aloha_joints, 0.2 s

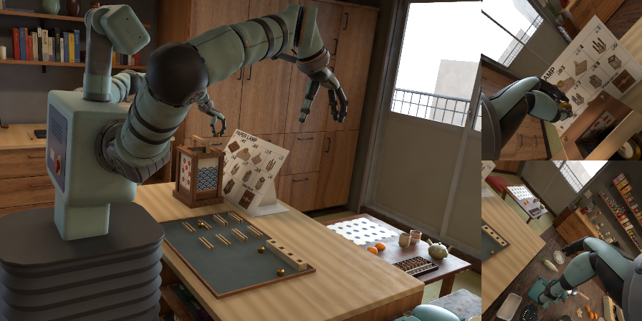R joints 36 129 -9 104 145 -81 41, 380 -407 525, 0 0 -100, 100 0 0, 81, tips 13 -10 103, 18 89 104, 3 89 105. L joints 88 74 -90 61 122 -53 14, 626 456 285, 0 -2 -100, -100 5 0, 11, tips 12 -29 105, 19 -54 106, 3 -53 105. Torso joints 305. Base. Camera -251 -1069 664, 53 80 -27, 84 -53 8
[1.530, 1.292, -1.576, 1.057, 2.133, -0.932, 0.240, 0.14, 0.012, -0.029, 0.105, 0.019, -0.054, 0.106, 0.003, -0.053, 0.105, 0.629, 2.255, -0.155, 1.817, 2.537, -1.419, 0.708, 1.00, 0.013, -0.010, 0.103, 0.018, 0.089, 0.104, 0.003, 0.089, 0.105, 0.305, 0.000, 0.000, 0.000]

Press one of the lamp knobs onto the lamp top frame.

[1.485, 1.313, -1.570, 1.003, 2.123, -0.914, 0.241, 0.00, 0.012, -0.042, 0.101, 0.018, -0.047, 0.104, 0.004, -0.047, 0.103, 0.629, 2.255, -0.154, 1.817, 2.537, -1.420, 0.708, 1.00, 0.013, -0.010, 0.103, 0.018, 0.089, 0.104, 0.003, 0.089, 0.105, 0.305, 0.000, 0.000, 0.000]
